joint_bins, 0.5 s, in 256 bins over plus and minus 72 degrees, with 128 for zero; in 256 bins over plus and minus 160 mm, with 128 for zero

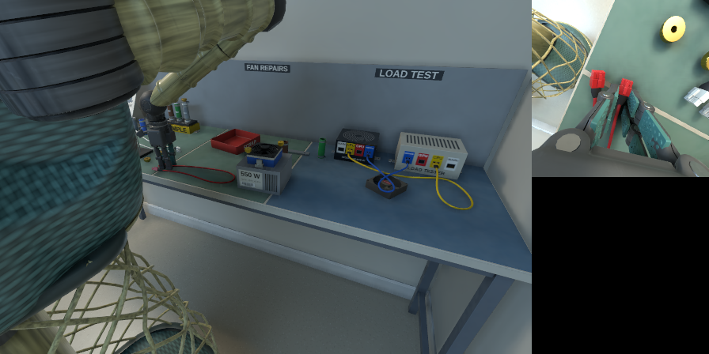R joints 99 -12 59 106 90 56 -1, 430 294 868, 0 0 -100, 89 45 0, 17. Torso joints 760. Base. Camera -29 -564 1318, 67 54 -50, 62 -78 -2

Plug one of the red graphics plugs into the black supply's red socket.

133 132 134 128 136 132 130 20 128 128 128 128
